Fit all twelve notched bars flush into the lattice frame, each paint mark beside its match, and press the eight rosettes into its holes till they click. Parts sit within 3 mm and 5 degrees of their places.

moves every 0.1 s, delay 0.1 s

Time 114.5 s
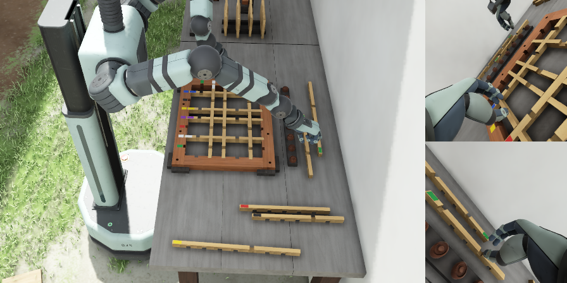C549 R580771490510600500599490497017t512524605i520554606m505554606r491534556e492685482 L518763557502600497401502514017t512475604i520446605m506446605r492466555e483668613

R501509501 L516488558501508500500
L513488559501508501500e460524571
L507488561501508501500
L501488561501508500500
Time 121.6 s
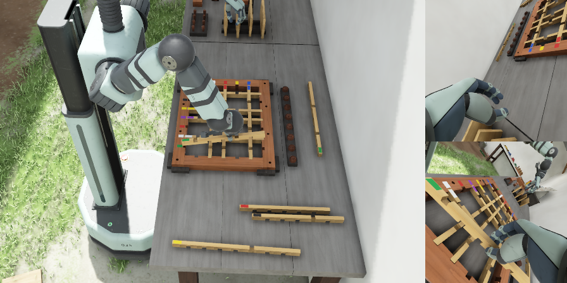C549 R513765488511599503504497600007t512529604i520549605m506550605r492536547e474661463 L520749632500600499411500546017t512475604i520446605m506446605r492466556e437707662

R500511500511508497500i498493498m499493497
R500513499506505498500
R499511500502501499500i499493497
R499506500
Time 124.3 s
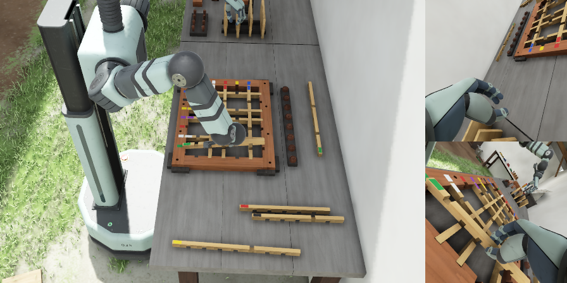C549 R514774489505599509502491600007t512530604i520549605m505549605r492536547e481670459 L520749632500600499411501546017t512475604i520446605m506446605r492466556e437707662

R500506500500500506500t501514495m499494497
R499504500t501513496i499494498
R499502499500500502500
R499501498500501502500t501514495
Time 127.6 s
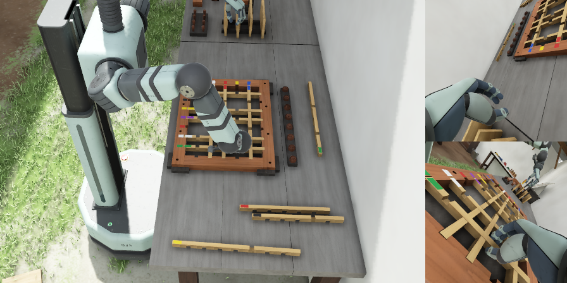C549 R514782488496599509506491599007t512530604i520549605m506550605r492536547e485678458 L520749631500600499411500546017t512475604i520446605m506446605r492466556e437707662

Rt499500500i500499500m501500500
Rt500499500i500501500m501500500
Rm500501500
R499501499t500500499i500501500
Rt500499500m500501500
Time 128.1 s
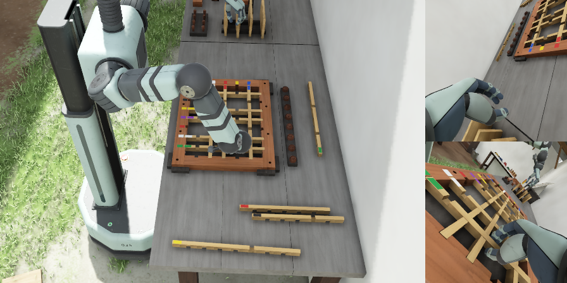C549 R514782488495599509506491599010t512528605i520551605m506551605r492536547e485678458 L520749632500600499411500546017t512475604i520446605m506446605r492466556e437707662

Rt500497500i500503500m500503500
Rm500503499
Rr500500501
Rm500501500r500499504
R499496500r500497505
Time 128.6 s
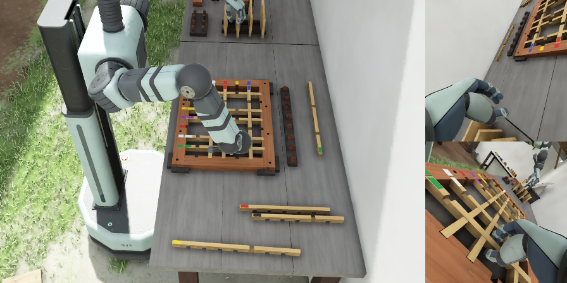C549 R514782488496599509506491599016t512525604i520554605m506554604r492536547e485678458 L520749631500600500411500546017t512475604i520446605m506446605r492466556e437707662

R499489500t501499500r500498506
R499481499m499500501
R499474499r500500504
R498472499
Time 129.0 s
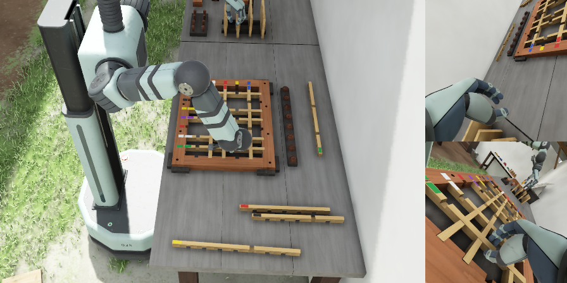C549 R514778488496599509506491599017t513525604i520554605m506554605r492534553e483675458 L520749631500600500411500546017t512475604i520446605m506446605r492466556e437707662

R499473499
R499480499
hold
hold
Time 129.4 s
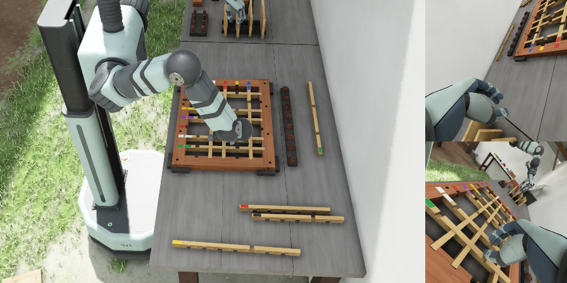C549 R514768488496599509506491599017t513524604i520554605m505555606r492534555e478667458 L520749631500600499411501546017t512475604i520446605m506446605r492466556e437707662

hold
hold
B501499500
B507495500
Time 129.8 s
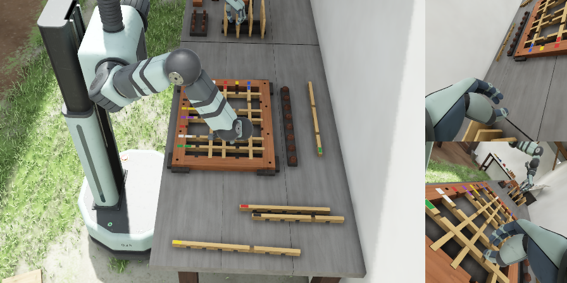C549 R514767488495599509506491599017t513524604i520554605m505555606r492534555e478667458 L520749631500600500411500546017t512475604i520446605m506446605r492466556e437707662

B519486500
B532477499
R503502496 B541470499
B544467499
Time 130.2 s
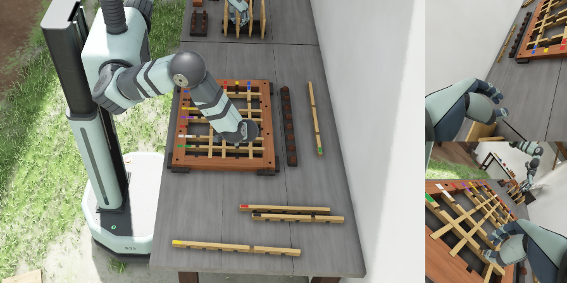C549 R523767481496600509506491599017t513524604i520554605m505555606r492534555e489668449 L528749625501600499412501547017t512475604i520446605m506446605r492466556e448706653

B542468500
B535474499
B523483500
B510493500
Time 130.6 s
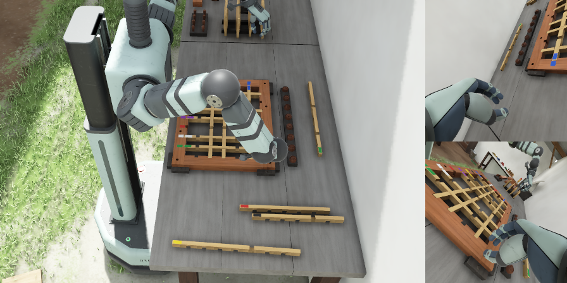C549 R539768468495599510506491599017t513524604i520554605m505555606r492534555e502667439 L545749611500600500412500547017t512475604i520446605m506446605r492466556e461707643

hold
hold
hold
hold
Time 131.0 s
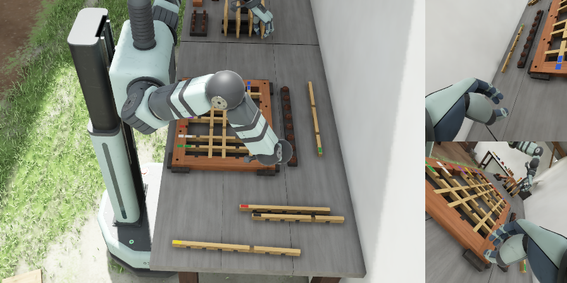C549 R540767467496599509506491599017t513524604i520554605m505555606r492534555e504667437 L545749611501600499412501547017t512475604i520446605m506446605r492466556e463707642

hold
hold
hold
hold
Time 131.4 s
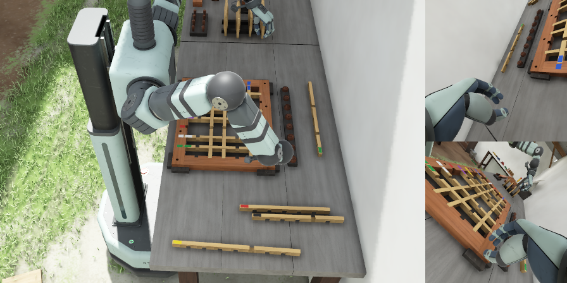C549 R541767467495599509506491599017t513524604i520554605m505555606r492534555e504667437 L546749610500600500412500547017t512475604i520446605m506446605r492466556e463706641

hold
hold
R502500491501500500500 L503501492500499500500
R506500482502500499500 L507503483500498500500
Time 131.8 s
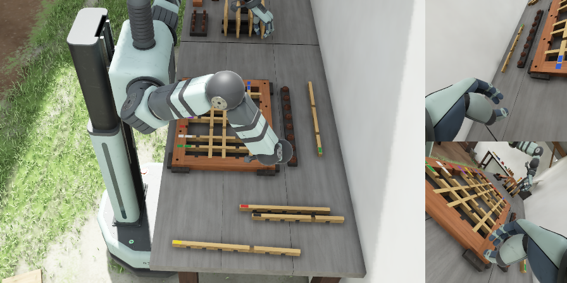C549 R540767467496599509506491599017t513524604i520554605m505555606r492534555e504667437 L546749610500600499412501547017t512475604i520446605m506446605r492466556e463707641

R510501470504500499500 L512505473500496500500
R514501461505500498500 L516506465500495500500
R517502452506500498500 L521508457501494499500
R520502447506499498500 L524510451500493499500e541467479
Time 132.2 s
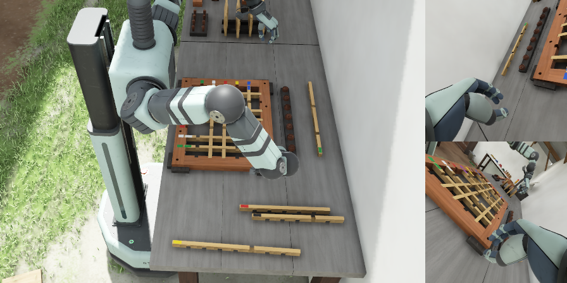C549 R545767456497599514506486599017t513524604i520554605m505555606r492534555e504673428 L551751601500600499409500542017t512475604i520446605m506446605r492466556e469698640

R521502444507499498500 L526512447500492500500e550471471
R521502446507499497500 L527512446500492500500
R518505451505500497500 L526511446500493499500
R513507459504500498500 L526511447499493499500
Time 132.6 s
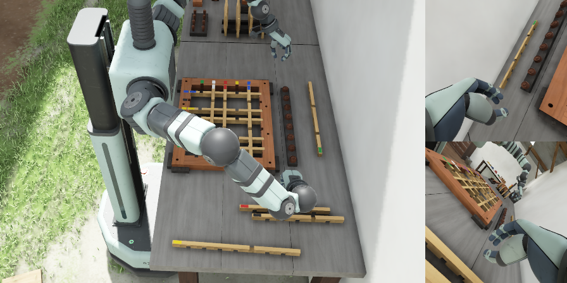C549 R555769432500597524503476597017t513524604i520554605m505555606r492534555e499699409 L564757577499600500405499531017t512475604i520446605m506446605r492466556e494683624

R507510474503501499500 L526511448499492499500
R503512488 L526512448500492499500
R501508499 L526511448500492499500
L526511448500493499500
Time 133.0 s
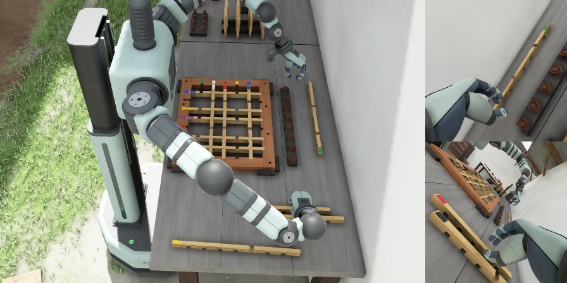C549 R558774422501596527504473596017t513524604i520554605m505555606r492534555e498711406 L575762557500600500402500521017t512475604i520446605m506446605r492466556e508681608

R499499502 L526511449499493499500e529514442
L524511451500493499500e523518443
L520512458500494500500
L516514467500495500500
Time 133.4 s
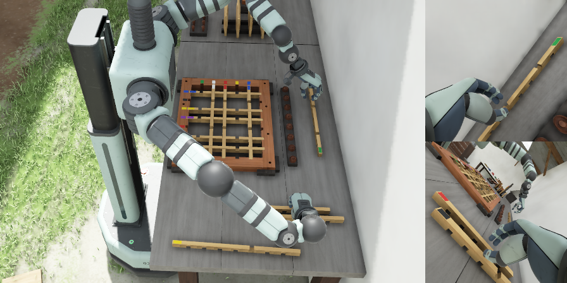C549 R558775421501596527504473596017t513524604i520554605m505555606r492534555e498711407 L587767535500600500401500511017t512475604i520446605m506446605r492466556e521685584

L510516481
L504515492
L501509499
hold
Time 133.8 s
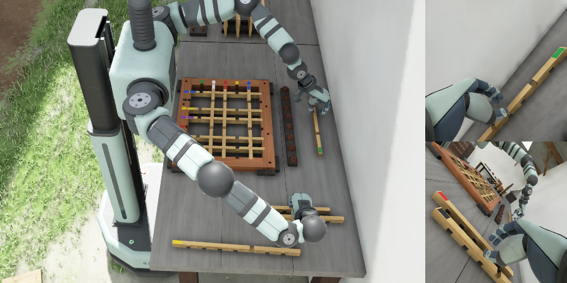C549 R558775421501596527504473596017t513524604i520554605m505555606r492534555e498711407 L592773526500600500400500506017t512475604i520446605m506446605r492466556e525692571

hold
hold
hold
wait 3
R498498503 L499499503
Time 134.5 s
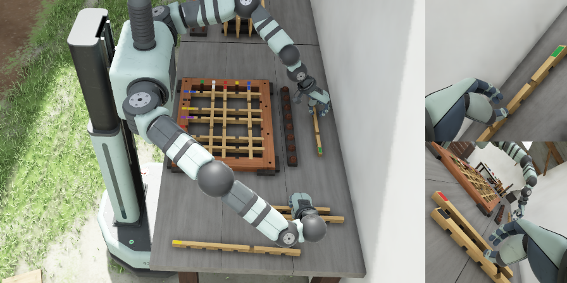C549 R558774422501596527504473596017t513524604i520554605m505555606r492534555e498711407 L592774525500600500400500506017t512475604i520446605m506446605r492466556e525692571

R498498504
hold
hold
hold
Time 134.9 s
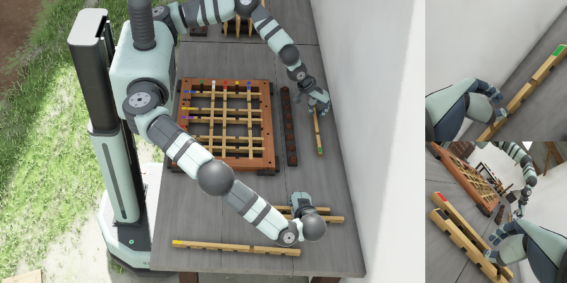C549 R558774422501596527504473596017t513524604i520554605m505555606r492534555e499711407 L592774526500600500400500506017t512475604i520446605m506446605r492466556e525692571

L499506500499499499500
L499512499
L499516499
L499516500500499499500
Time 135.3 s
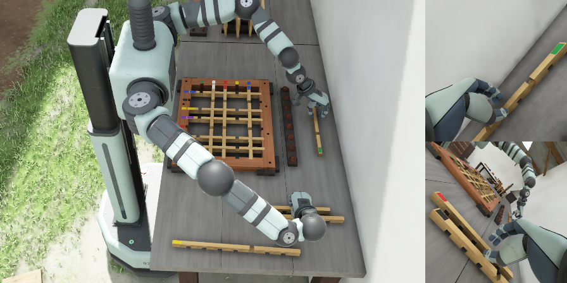C549 R558774422501596527504473596017t513524604i520554605m505555606r492534555e499711407 L592778525501600499400501505017t512475604i520446605m506446605r492466556e525694571

L499514500
L499510501
L499504501
hold
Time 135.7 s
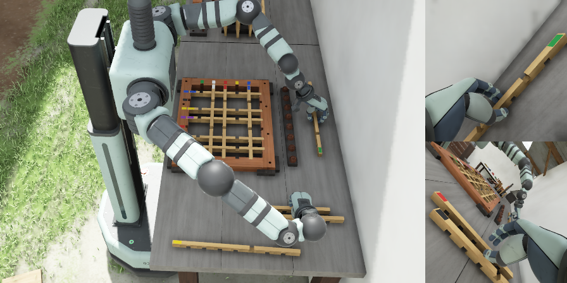C549 R558774422501596527504473596017t513524604i520554605m505555606r492534555e499711407 L592783525502600499400502504017t512475604i520446605m506446605r492466556e526698570

hold
Lt501497500i500502500m500503500
Lt501496500i500504500m500505500
hold
Lt500497500i500504500m500504500
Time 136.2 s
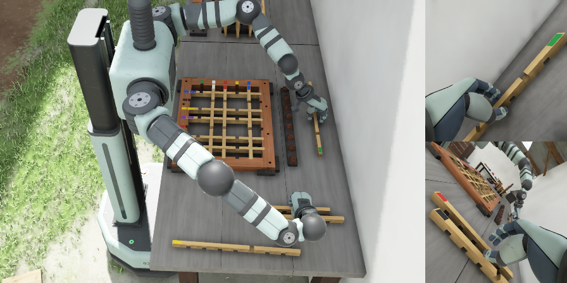C549 R558774422501596527504473596017t513524604i520554605m505555606r492534555e499711407 L592783525501600499400502505012t513473604i520448605m506449605r492466556e526698570

Lt501492498i499503499m499504498r500500499
Lt502479491i498509496m499509495r500500497
Lt504469483i497514493m499514491
Lt504472485i498513494m499513493
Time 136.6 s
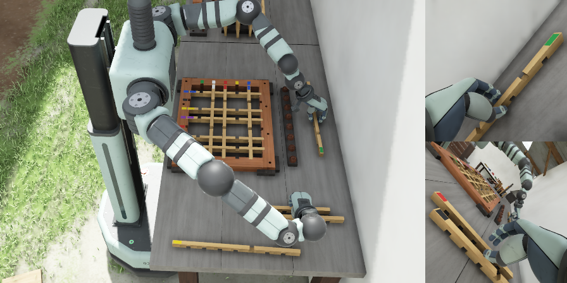C549 R558774422501596527504473596017t513524604i520554605m505555606r492534555e499711407 L592783525501600499400501505007t513469603i519450604m506451604r492466553e526698570

L499494501t504471484i498516493m498515492r500500498
L499486501t503471484m497516492r500500498
L498473501500501500500r500500498
L497462501t503472485m501514493r500500498
